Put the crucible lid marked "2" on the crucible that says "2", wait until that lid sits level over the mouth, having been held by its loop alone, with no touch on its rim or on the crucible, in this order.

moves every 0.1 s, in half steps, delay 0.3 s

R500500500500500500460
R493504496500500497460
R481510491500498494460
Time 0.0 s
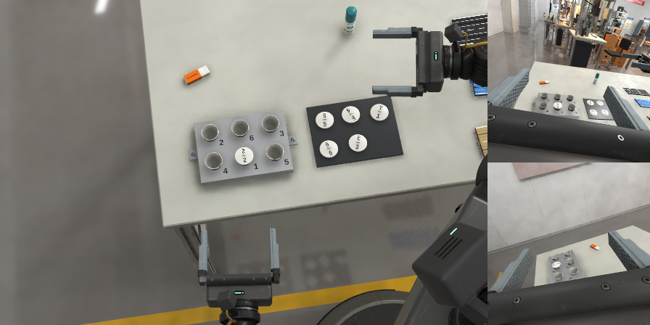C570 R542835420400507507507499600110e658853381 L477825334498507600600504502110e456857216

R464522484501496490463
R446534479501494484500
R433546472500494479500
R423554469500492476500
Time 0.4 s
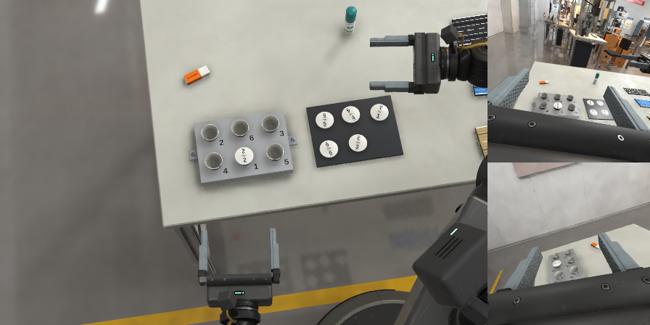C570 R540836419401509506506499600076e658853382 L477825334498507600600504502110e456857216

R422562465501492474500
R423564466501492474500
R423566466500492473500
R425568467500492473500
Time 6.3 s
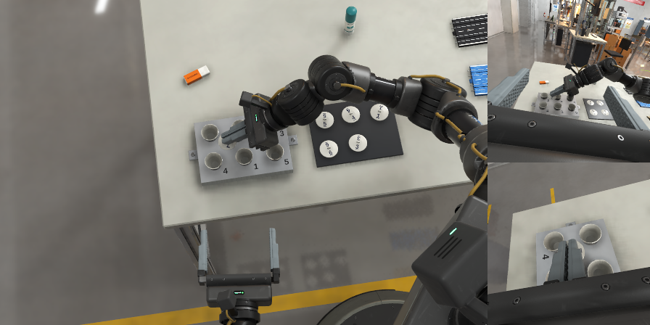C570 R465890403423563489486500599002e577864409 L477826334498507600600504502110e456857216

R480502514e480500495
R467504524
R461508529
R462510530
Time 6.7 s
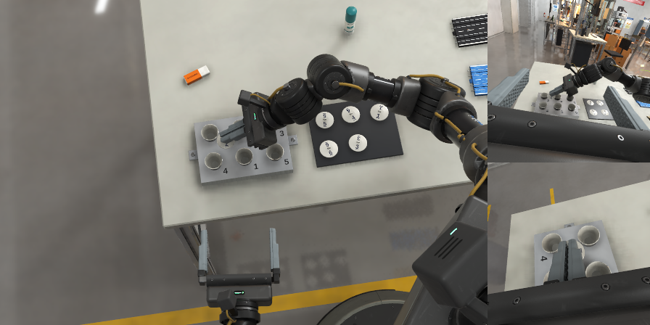C570 R463890404423563489486500599002e577864409 L477825334498507600600504502110e456857216

R470514524
R480516517
R489516509
R495514506
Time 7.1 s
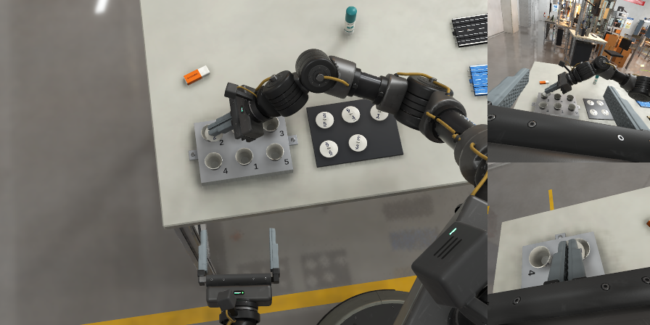C570 R456892409423563489486500599002e570863409 L477826334498507600600504502110e456857216

R499510501
R500508500
R501506499
R500504500
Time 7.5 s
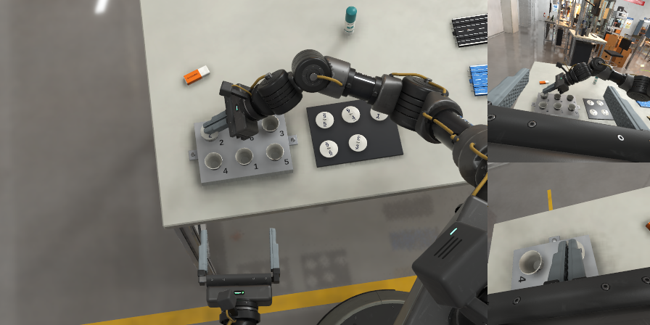C570 R454894411423563489486500599002e568862409 L477825334498507600600504502110e456857216

R500504500
hold
hold
hold
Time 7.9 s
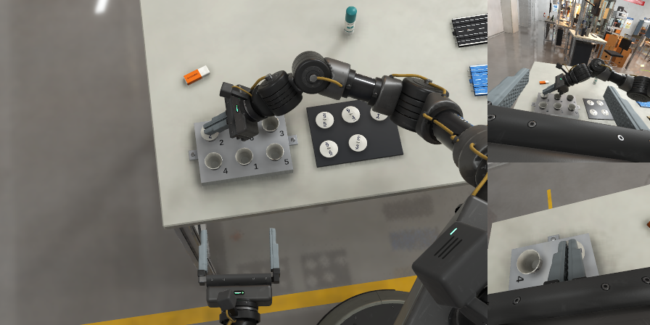C570 R454896410423563489486500599002e568863408 L477825334498507600600504502110e456857216

R500502500501500499538
hold
hold
hold
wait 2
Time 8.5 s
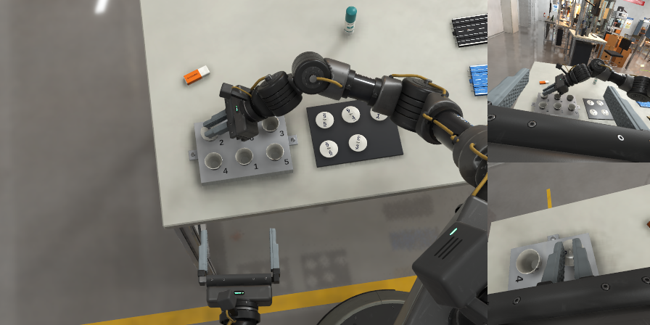C570 R454896410423564490486499599021e568863408 L477826334498507600600504502110e456857216

R501496499
R504488498
R510474501
R523458504
R534444507
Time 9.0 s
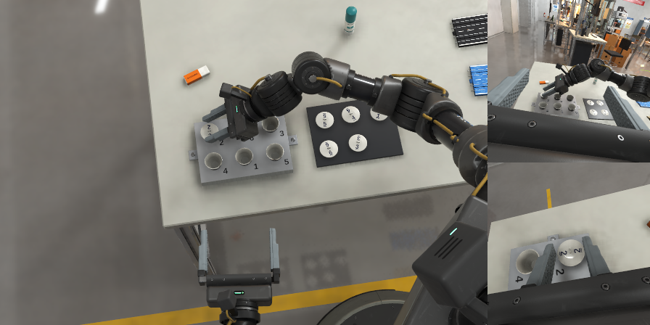C570 R454896410423564490486499599040e568863408 L477825334498507600600504502110e456857216

R547438505e531484522
R554436506e535484524
R551446506
R546456506
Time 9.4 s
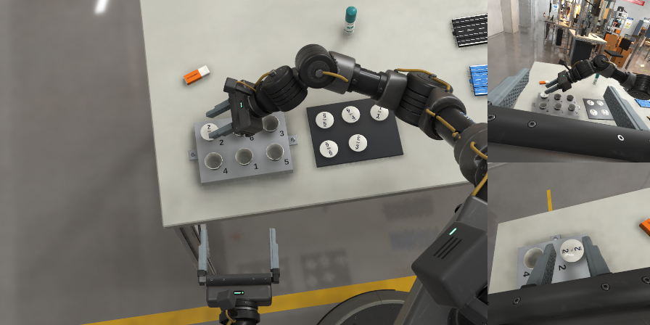C570 R458889411423564490486499599040e571861411 L477826334498507600600504502110e456857216

R534470504
R523482502
R511492502
R503496500
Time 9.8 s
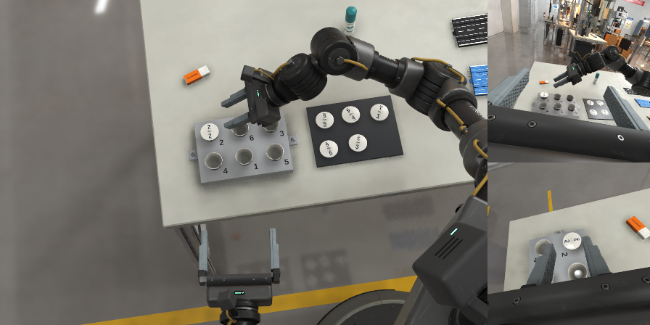C570 R467878412423563490487499599040e577857416 L477825334498507600600504502110e456857216

hold
hold
hold
hold
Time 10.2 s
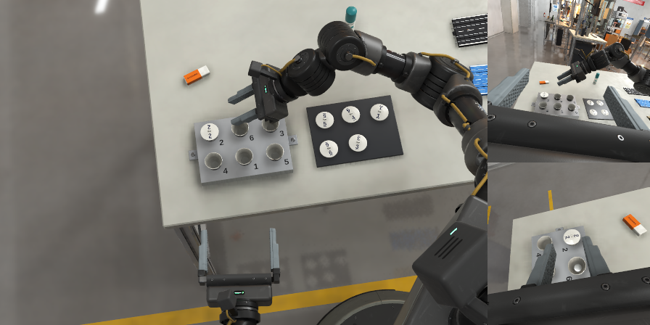C570 R470876413423564490486499599040e579856417 L477825334498507600600504502110e456857216

hold
hold
hold
hold
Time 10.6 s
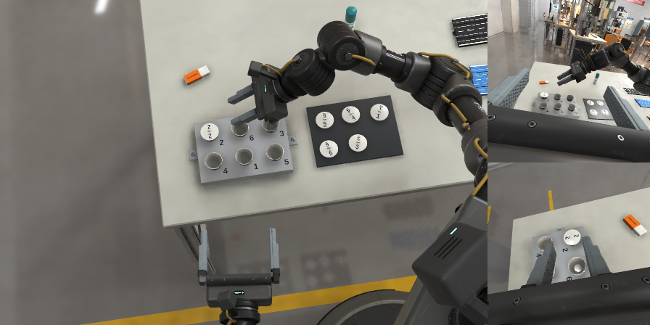C570 R470876413424564490486499599040e579856417 L477825334498507600600504502110e456857216

hold
hold
hold
hold
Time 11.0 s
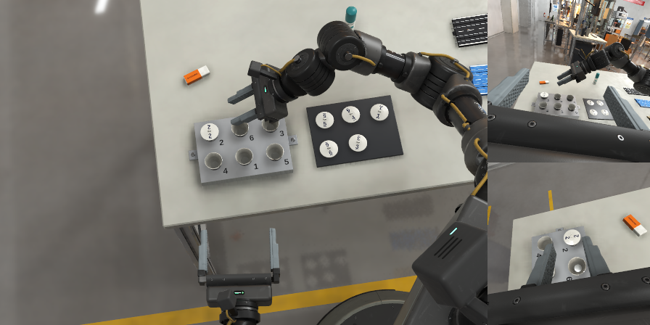C570 R470876413423564490486499599040e579856417 L477826334498507600600504502110e456857216

hold
hold
hold
hold
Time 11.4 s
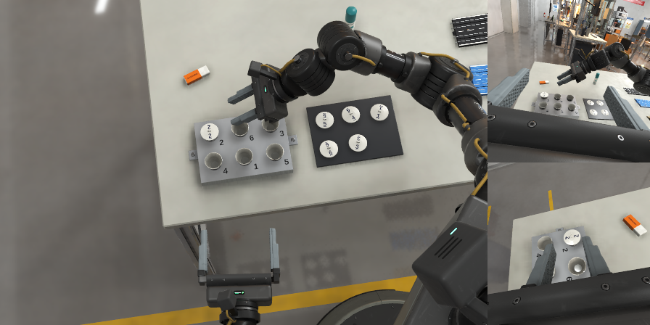C570 R470876413423564490486499599040e579856417 L477826334498507600600504502110e456857216

hold
hold
hold
hold
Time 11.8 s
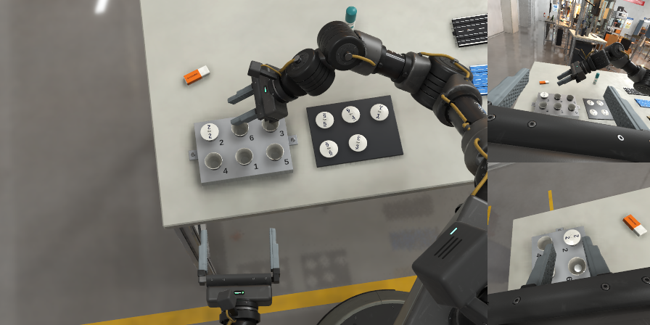C570 R470876413423564490486499599040e579856417 L477826334498507600600504502110e456857216

done
